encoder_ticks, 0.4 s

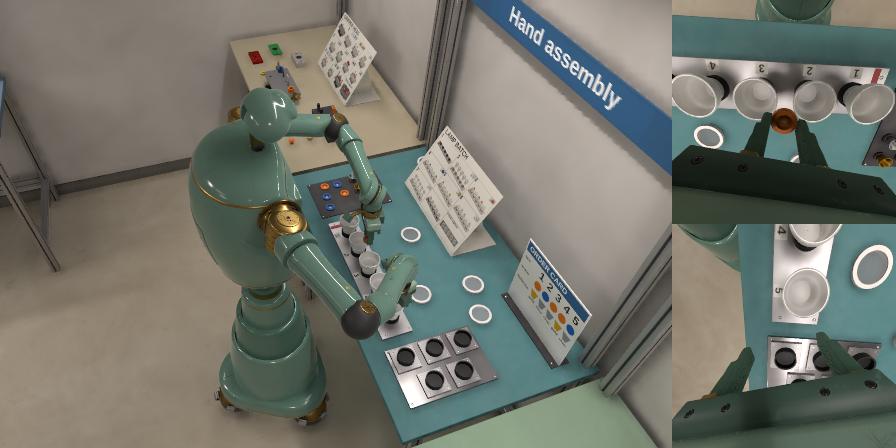R joints 81 77 -104 122 -130 84 -83, 330 -358 154, -1 0 -100, 96 30 -1, 85. L joints 81 3 -103 91 106 -93 108, 370 -48 147, 0 1 -100, 18 98 1, 33. Torso joints 462. Base. Camera -170 -1174 1547, 24 64 -73, 94 -33 2
2974,2922,864,3436,570,3005,1099,85,2973,2083,879,3080,3253,993,3275,33,462,0,0,2048

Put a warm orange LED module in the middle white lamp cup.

2974,2922,864,3436,571,3005,1099,85,2932,1990,884,2972,3232,1001,3187,29,462,0,0,2048
